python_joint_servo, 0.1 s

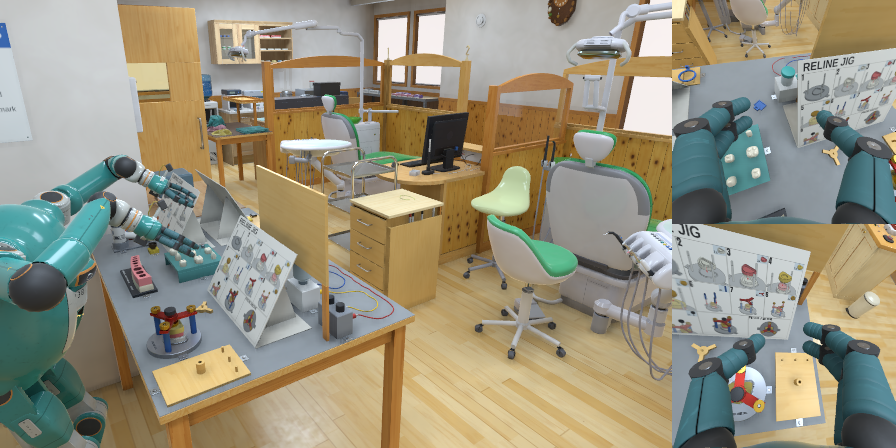R joints 88 82 -43 136 66 -85 142, 482 -212 308, 79 5 -61, 28 -92 27, 42, tips 0 -30 145, 12 29 146, -12 29 146. L joints 89 84 -45 138 -117 83 -13, 484 215 314, 82 -5 -57, -3 -100 5, 73, tips 0 46 145, 12 -45 147, -12 -44 147. Torso joints 467. Base. Camera 549 -1422 801, 26 90 -35, 96 -28 -1
right.servo_j([1.531, 1.436, -0.744, 2.377, 1.148, -1.490, 2.472])
right.gripper.move(0.042)
right.move_thumb(0.000, -0.030, 0.145)
right.move_index(0.012, 0.029, 0.146)
right.move_middle(-0.012, 0.029, 0.146)
left.servo_j([1.548, 1.472, -0.782, 2.402, -2.042, 1.444, -0.223])
left.gripper.move(0.073)
left.move_thumb(0.000, 0.046, 0.145)
left.move_index(0.012, -0.045, 0.147)
left.move_middle(-0.012, -0.044, 0.147)
torso.move(0.467)
base.move(0.000, 0.000, 0.000)

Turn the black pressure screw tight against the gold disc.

right.servo_j([1.514, 1.459, -0.735, 2.393, 1.095, -1.457, 2.462])
right.move_thumb(0.000, -0.031, 0.145)
right.move_index(0.012, 0.030, 0.146)
left.servo_j([1.549, 1.472, -0.782, 2.402, -2.042, 1.445, -0.223])
left.gripper.move(0.074)
